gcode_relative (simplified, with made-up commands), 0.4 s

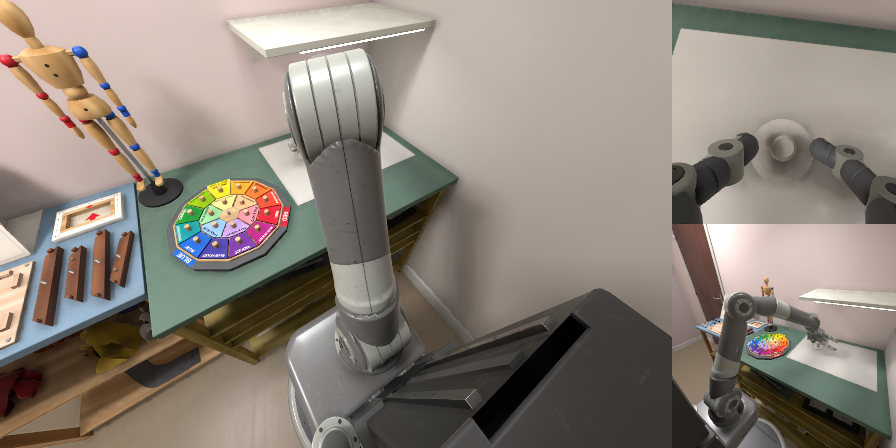R 717 -187 56, 59 -2 -81, 3 -100 5, 46, tips 0 -35 176, 30 124 158, 0 34 178, -30 122 159. Base. Camera 4 117 556, 52 -32 -79, -52 -85 0

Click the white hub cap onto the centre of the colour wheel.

G91 G1 X0.2 Y-1.4 Z-9.4 A0.1 B0.0 C-0.6 S35.9
M100 (thumb) 0.0 5.6 0.1
M100 (middle) 0.0 -5.3 0.1
